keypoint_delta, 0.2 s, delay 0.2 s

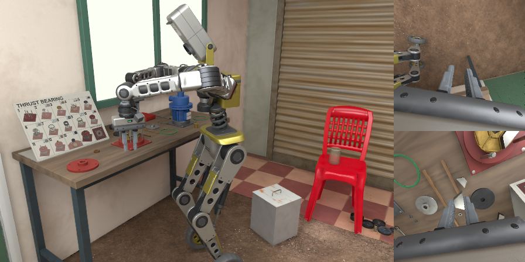R -361 460 1770, 3 100 2, -74 4 -67, 20. L -245 409 1076, 0 100 0, -91 0 -41, 24. Base. Camera 591, 0 31 95, 100 0 0

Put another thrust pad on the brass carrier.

R489454415496498500516499511 L500500500 B500500500
